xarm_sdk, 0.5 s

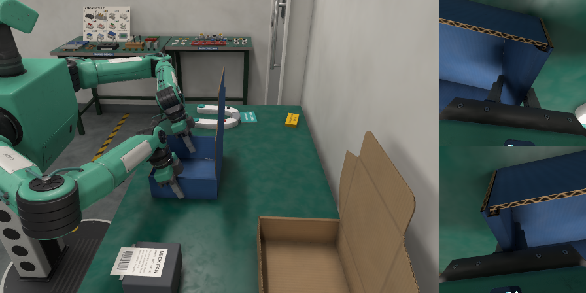R 568 -136 22, 35 -1 -94, 3 100 0, 9. L 579 108 44, 38 -8 -92, 3 100 -8, 35. Base. Camera 738 -918 687, -5 85 -53, 100 5 -1
right.set_servo_cartesian([567.9, -136.1, 22.3, 179.7, 20.6, 178.1])
right.set_gripper_position(72)
left.set_servo_cartesian([579.1, 107.6, 44.2, -175.3, 22.4, -179.9])
left.set_gripper_position(269)
base.move(0.0, 0.0, 0.0)

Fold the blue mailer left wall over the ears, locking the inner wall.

right.set_servo_cartesian([570.1, -137.1, 16.2, 179.3, 21.8, 178.0])
right.set_gripper_position(50)
left.set_servo_cartesian([579.9, 118.4, 33.6, -181.4, 22.1, -182.6])
left.set_gripper_position(0)
